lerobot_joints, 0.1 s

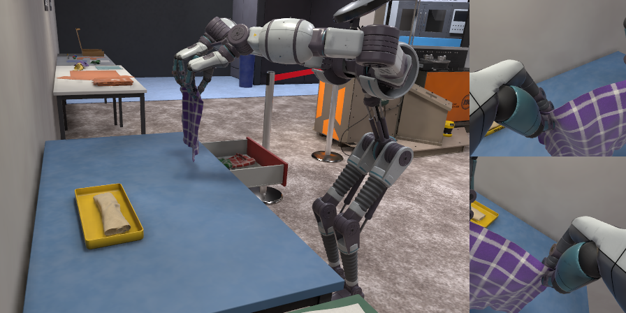R joints 124 34 -86 94 58 -76 63, 871 -66 1177, 14 1 -99, 99 0 14, 0, tips 18 51 153, 31 61 154, 5 62 155. L joints 135 43 -104 95 73 -51 66, 879 114 1171, 13 -26 -96, -99 0 -14, 0, tips 20 -49 154, 31 -62 155, 7 -61 154. Torso joints 450. Base. Camera 1294 1514 1433, -36 -87 -33, -93 37 4
{"right_j1.pos": 124.1, "right_j2.pos": 34.3, "right_j3.pos": -85.7, "right_j4.pos": 94.1, "right_j5.pos": 57.8, "right_j6.pos": -75.7, "right_j7.pos": 62.9, "right_grip.pos": 0, "right_thumb_x.pos": 18.1, "right_thumb_y.pos": 50.6, "right_thumb_z.pos": 153.3, "right_index_x.pos": 31.0, "right_index_y.pos": 60.5, "right_index_z.pos": 154.3, "right_middle_x.pos": 4.8, "right_middle_y.pos": 62.1, "right_middle_z.pos": 155.3, "left_j1.pos": 135.3, "left_j2.pos": 42.6, "left_j3.pos": -104.0, "left_j4.pos": 94.7, "left_j5.pos": 72.5, "left_j6.pos": -50.7, "left_j7.pos": 66.0, "left_grip.pos": 0, "left_thumb_x.pos": 19.7, "left_thumb_y.pos": -49.0, "left_thumb_z.pos": 153.7, "left_index_x.pos": 30.8, "left_index_y.pos": -62.3, "left_index_z.pos": 154.8, "left_middle_x.pos": 6.7, "left_middle_y.pos": -60.8, "left_middle_z.pos": 154.2, "t1.pos": 450.4, "forward.pos": 0.0, "left.pos": 0.0, "turn_left.pos": 0.0}

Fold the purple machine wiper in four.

{"right_j1.pos": 123.5, "right_j2.pos": 36.3, "right_j3.pos": -85.4, "right_j4.pos": 99.4, "right_j5.pos": 56.7, "right_j6.pos": -77.5, "right_j7.pos": 65.8, "right_grip.pos": 0, "right_thumb_x.pos": 25.4, "right_thumb_y.pos": 83.0, "right_thumb_z.pos": 138.7, "right_index_x.pos": 27.9, "right_index_y.pos": 39.5, "right_index_z.pos": 144.2, "right_middle_x.pos": 6.7, "right_middle_y.pos": 50.5, "right_middle_z.pos": 148.8, "left_j1.pos": 135.7, "left_j2.pos": 44.9, "left_j3.pos": -103.7, "left_j4.pos": 99.6, "left_j5.pos": 70.7, "left_j6.pos": -52.5, "left_j7.pos": 68.6, "left_grip.pos": 0, "left_thumb_x.pos": 25.2, "left_thumb_y.pos": -82.6, "left_thumb_z.pos": 139.1, "left_index_x.pos": 28.1, "left_index_y.pos": -39.6, "left_index_z.pos": 144.5, "left_middle_x.pos": 6.7, "left_middle_y.pos": -51.6, "left_middle_z.pos": 149.8, "t1.pos": 450.4, "forward.pos": 0.0, "left.pos": -0.1, "turn_left.pos": 0.0}
